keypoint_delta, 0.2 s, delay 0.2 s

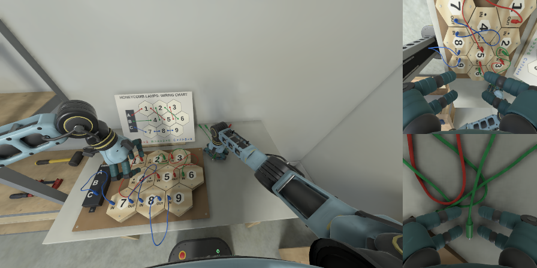R 84 679 435, -1 100 -1, 88 0 -47, 23, tips 18 -19 109, 19 20 109, -19 20 109, -19 -20 109. L -218 411 226, 23 97 2, -9 0 100, 40, tips 19 28 112, 19 -28 112, -19 -28 112, -19 28 112. Base. Head -5 48. Camera 672, 0 74 67, 100 0 0

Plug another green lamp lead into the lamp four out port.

R485499472497501502505500498t500500501i500501500m500500500r500500500 L500500500500500496499500505t500500500i500500500m500499500r500500500 B500500500
